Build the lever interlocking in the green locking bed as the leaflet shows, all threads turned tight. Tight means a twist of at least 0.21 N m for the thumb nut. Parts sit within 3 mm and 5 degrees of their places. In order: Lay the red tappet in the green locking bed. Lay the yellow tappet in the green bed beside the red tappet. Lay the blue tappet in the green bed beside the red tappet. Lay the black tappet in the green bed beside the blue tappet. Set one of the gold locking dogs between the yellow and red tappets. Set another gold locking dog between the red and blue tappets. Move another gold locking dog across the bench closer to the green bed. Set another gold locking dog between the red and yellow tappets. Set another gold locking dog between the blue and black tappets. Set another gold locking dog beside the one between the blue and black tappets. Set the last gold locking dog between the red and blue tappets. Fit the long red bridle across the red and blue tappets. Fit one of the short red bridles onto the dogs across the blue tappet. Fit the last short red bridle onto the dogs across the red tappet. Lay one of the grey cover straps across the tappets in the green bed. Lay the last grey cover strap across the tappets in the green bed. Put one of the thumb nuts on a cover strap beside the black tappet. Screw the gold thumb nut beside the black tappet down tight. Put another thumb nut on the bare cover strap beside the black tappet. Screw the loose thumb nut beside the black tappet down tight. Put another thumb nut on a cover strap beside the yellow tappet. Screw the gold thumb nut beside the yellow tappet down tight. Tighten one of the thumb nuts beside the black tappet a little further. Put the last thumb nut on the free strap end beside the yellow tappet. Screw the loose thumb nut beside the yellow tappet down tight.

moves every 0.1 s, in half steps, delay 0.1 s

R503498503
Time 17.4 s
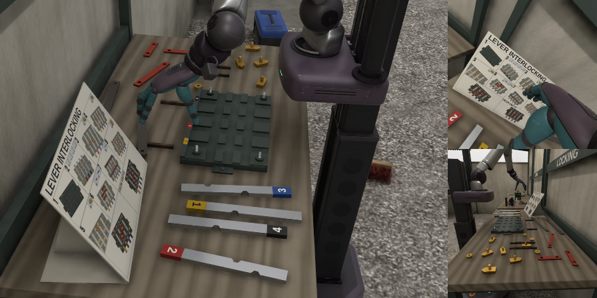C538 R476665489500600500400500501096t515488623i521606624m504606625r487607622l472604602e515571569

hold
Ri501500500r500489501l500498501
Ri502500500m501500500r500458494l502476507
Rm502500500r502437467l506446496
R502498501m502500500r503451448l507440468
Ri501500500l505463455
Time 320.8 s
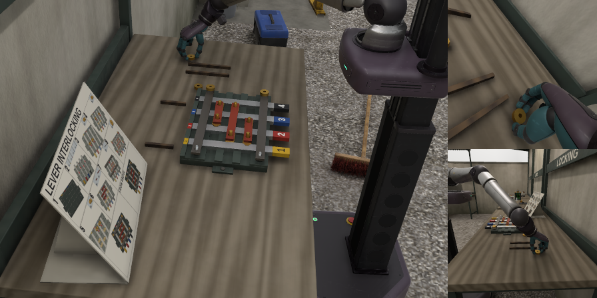C538 R479736702500600500406500467025t515526625i524566625m506565625r490540566l479539559e552639655

Rt500502500i499499500m500499500
Rt501512497i499497499m500495498r500500499l500500499
Rt502519495i499494498m500492497r500500497l500500497
Rt501516496l501500497
R503494499t501516495i499492497m500492497r500500497
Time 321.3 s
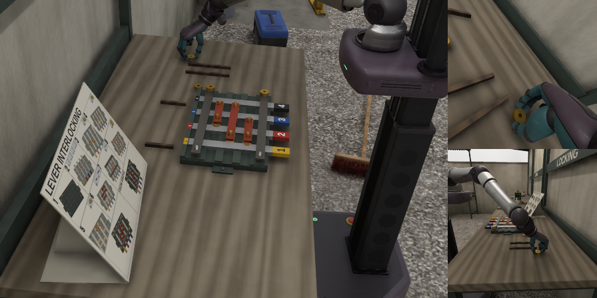C538 R479736702500600500406500467022t515528624i524565625m506565625r490540565l479539558e552639655

R503472497r500500497l501501498
R502444495500496500500t501517495i498491498l500500498e501452498
R502416477500482500500r500500497l500500498e499430493
R504402451500464500500m499491497r500501497l500500498
R507416416500436500500t501518495l500501498
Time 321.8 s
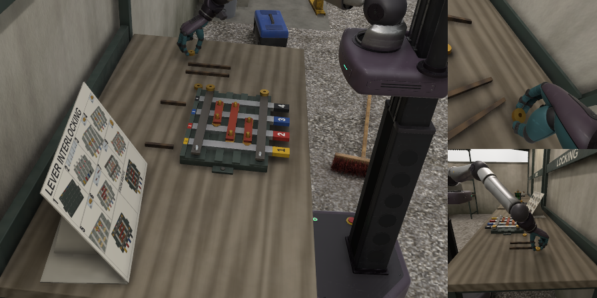C538 R479727701500600500407500462021t515528624i524565626m506564625r490540560l479540554e551629654

R510442384500410500500t501520493i499489496m500490496r500501498l500501498
R511470363500392500500t502522493i499488496m500489496r500501498l500501498
R513486354501384498500
R513494350501382498500r500501499l500501499e458512448
R515498349499380497500r500501499
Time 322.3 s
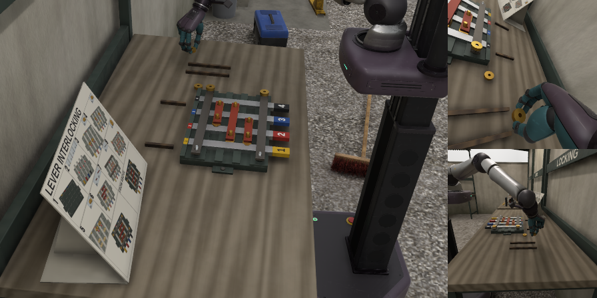C538 R481717677499600501450501413021t515528624i524564625m506564625r490541557l478541551e545624646

R515498349498380499500
R513498348498380499500
R513498348499380497500
R513500348499380497500
R513500348501380498500e453502356
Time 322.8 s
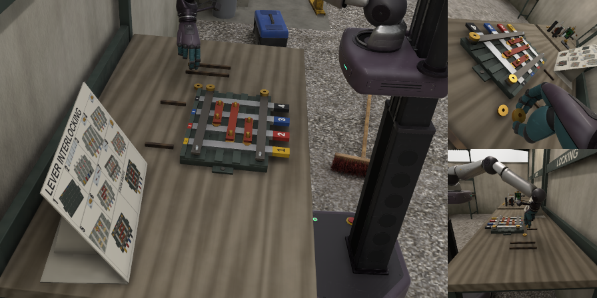C538 R483717646499600501532501405021t515528624i524564625m506564625r490542556l478542551e536624627

R515500349501382498500e460500335
R513498348501382498500e470504318
R515498351501382498500e484508311
R515498351501382498500e504506306
R514498353501382498500e522510304
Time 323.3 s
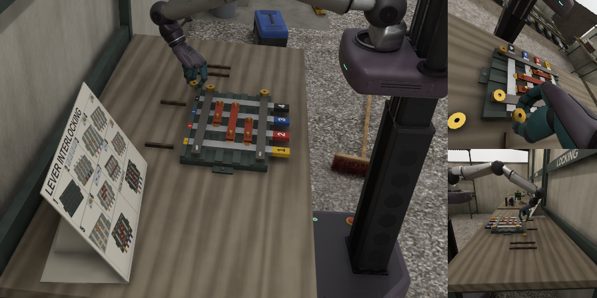C538 R485718615499600501592501462021t515528624i524564625m506564625r490542556l478542551e531623590

R514498353501382498500e543514302
R514500353501382498500e563526300
R514498353500382500500e584530303
R514498353500382500500e600532317
R514498353500382500500e612536333
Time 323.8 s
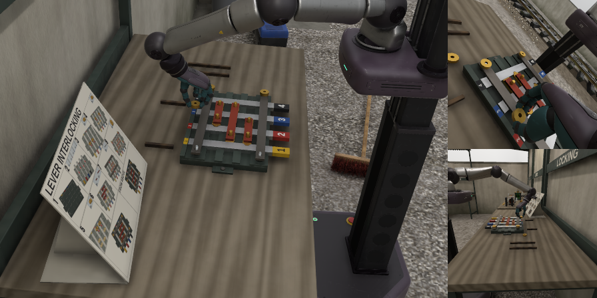C538 R487718587500600501593500536021t515528624i524564625m506564625r490542556l478542551e539626557

R514498353501382498500e624540352
R513498354501382498500e630532372
R512498361501386498500e629526394
R511510387500408500500e603528423
R509522421500436500500e570530452
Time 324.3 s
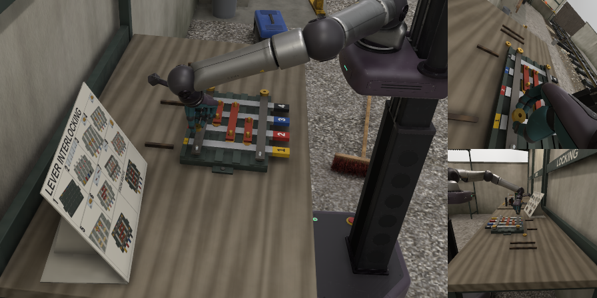C538 R490718557500600500535500594021t515528624i524564625m506564625r490542556l478542551e564632527

R505522459500464500500e535528476
hold
hold
hold
hold
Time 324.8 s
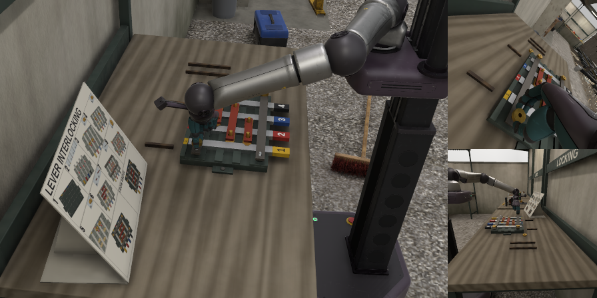C538 R490721547500600501506499600021t515528624i524564625m506564625r490542556l478542551e574636520

hold
hold
R504500506
hold
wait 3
R501502503504500495500
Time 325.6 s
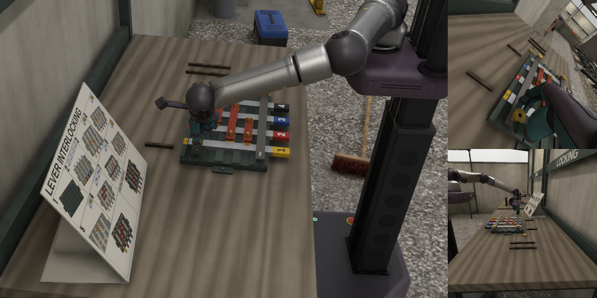C538 R491721547500600500506500600021t515528624i524564625m506564625r490542556l478542551e574636520

R499506502506500492500
R499508502
R499508502
R502508501
R503508503502508501500
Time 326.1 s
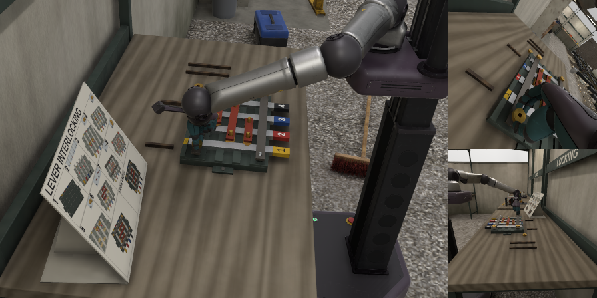C538 R490723547504600503506497600021t515528624i524564625m506564625r490542556l478542551e572639522

R503506503501544503500
R503504503503586503500
R503502503503618503500
R503502503503632503500
R503502503503636503500
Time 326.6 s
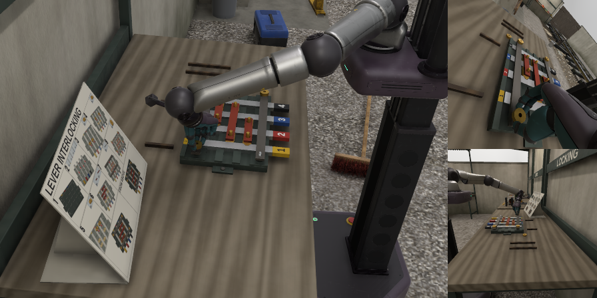C538 R490724547503600503551496586021t515528624i524564625m506564625r490542556l478542551e562642529

R503500503503638503500
R505500504503638503500
R505500504501638503500
R505500504501638503500
R504500502501638503500
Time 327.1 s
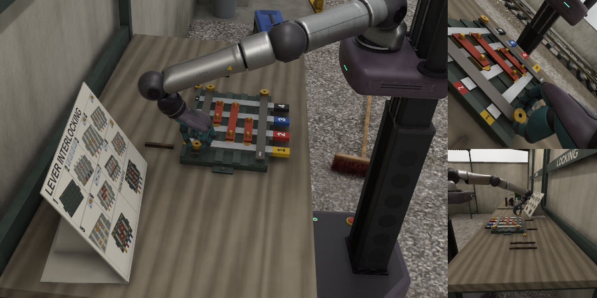C538 R490724547502600503600498497021t514528624i524564625m506563625r490542556l478542551e543642550

R504500502501640503500
R504500502501640503500
R504500502501640503500t504523493r499501500
R504500502503640503500
R504500502503638503500
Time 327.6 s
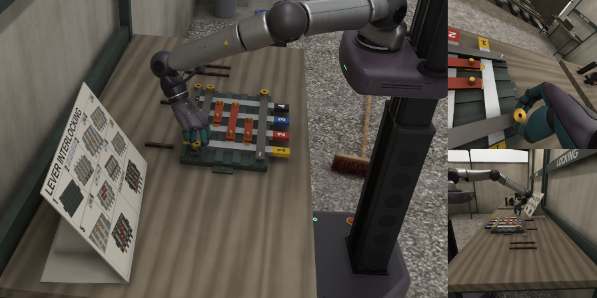C538 R490724547503600502553500415021t515528624i524564625m506563625r490543556l478542551e544628549

R504500502503638503500
R504500502502638505500
R505500502502640505500
R505500502503640503500
R505500502501638503500e573448445
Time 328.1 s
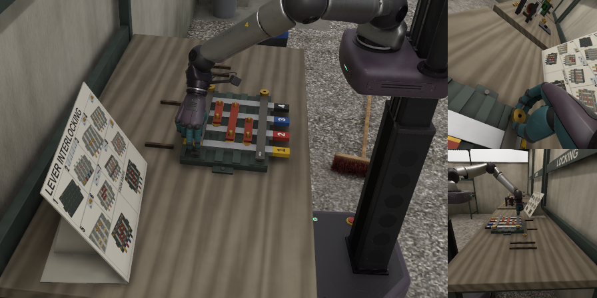C538 R490724547502600501458502409021t515527625i524563625m506562625r489543556l478542551e554613541

R505500502501638503500
R505500502503638503500
R505500502503638503500e572466456
R505498502501638503500
R504500502501640503500
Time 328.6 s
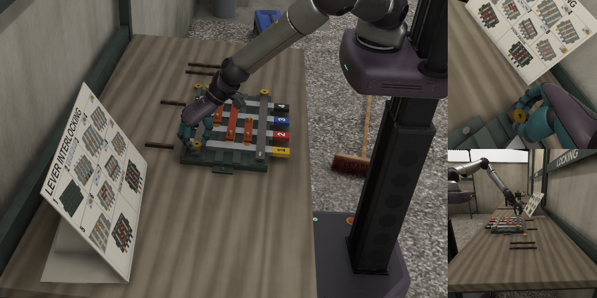C538 R490724547501600501401501483021t515527625i524563625m506562625r489543556l478542551e568604532

R504498502501640503500
R504498500502640501500e487492514
R504498500502638501500
R504498500502638501500
R504500500502638501500t505524492i498491497m500491496
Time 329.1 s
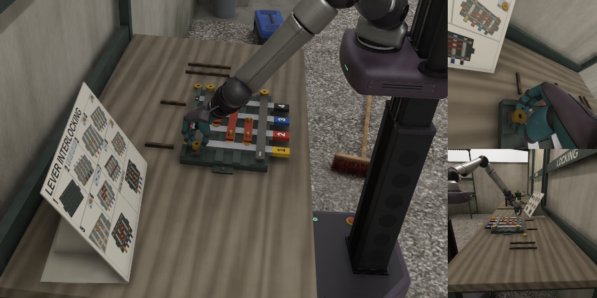C538 R490724547500600500432500573021t514527625i524563625m506562625r489543556l478542551e566603534

R504498500500638500500e445566515
R504498500500638500500
R504498502498638499500
R504498502499638497500
R504498502499638497500
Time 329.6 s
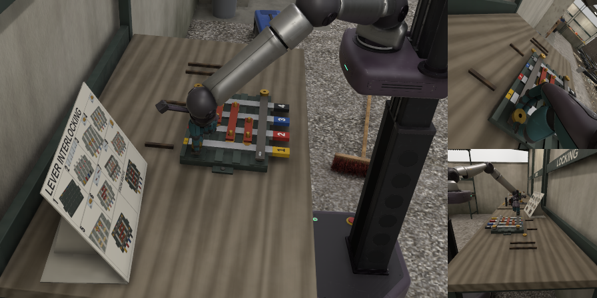C538 R490724547499600500513500599021t514528624i524564625m506563625r489543556l478542551e557615537

R504498502499630497500
R504498502499594497500
hold
R503498503500520500500
R503498503500506500500
